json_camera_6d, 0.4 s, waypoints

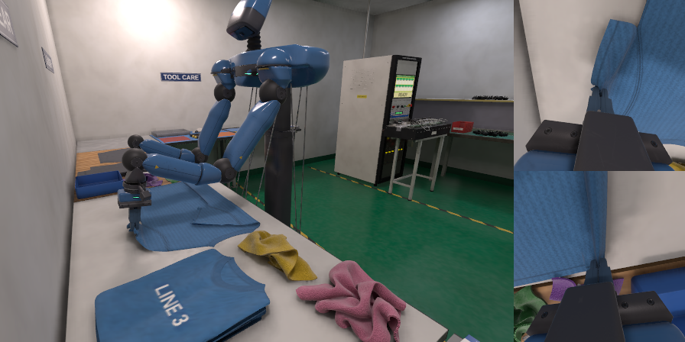R -603 73 1340, -4 96 27, -84 12 -54, 5. L -411 182 875, -11 97 22, 83 -3 56, 3. Base. Camera 1278, -1 -96 -29
{"right": {"position": [-0.603, 0.073, 1.340], "rotation": [0.547, 0.242, -0.802, -0.837, 0.115, -0.536], "gripper": 0.005}, "left": {"position": [-0.411, 0.182, 0.875], "rotation": [-0.545, -0.244, 0.802, 0.831, -0.029, 0.555], "gripper": 0.003}, "base": [0.000, 0.000, 0.000]}

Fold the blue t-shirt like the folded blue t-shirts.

{"right": {"position": [-0.594, 0.063, 1.344], "rotation": [0.546, 0.245, -0.801, -0.834, 0.077, -0.546], "gripper": 0.007}, "left": {"position": [-0.380, 0.145, 0.884], "rotation": [-0.544, -0.245, 0.802, 0.812, 0.088, 0.577], "gripper": 0.000}, "base": [0.000, 0.000, 0.000]}
